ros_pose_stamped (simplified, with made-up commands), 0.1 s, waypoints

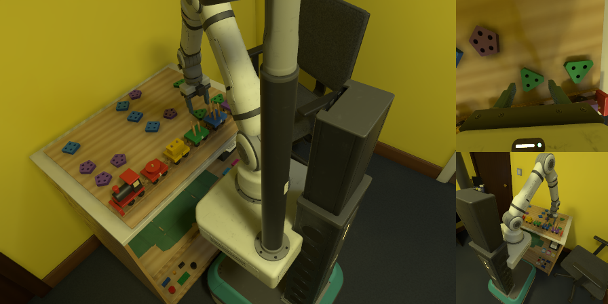R 494 -179 817, 0 0 -100, -17 -98 0, 68. Base. Camera -268 459 1620, 47 -48 -74, -77 -63 -9
pose: {position: {x: 0.4939, y: -0.1788, z: 0.8172}, orientation: {x: -0.996, y: 0.087, z: -0.001, w: 0.001}}
gripper: {position: 0.0684}
base: {forward: 0.0000, left: 0.0000, turn_left: 0.000}

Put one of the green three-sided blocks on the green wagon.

pose: {position: {x: 0.4949, y: -0.1813, z: 0.8107}, orientation: {x: -0.996, y: 0.087, z: -0.003, w: -0.001}}
base: {forward: 0.0001, left: 0.0000, turn_left: 0.000}
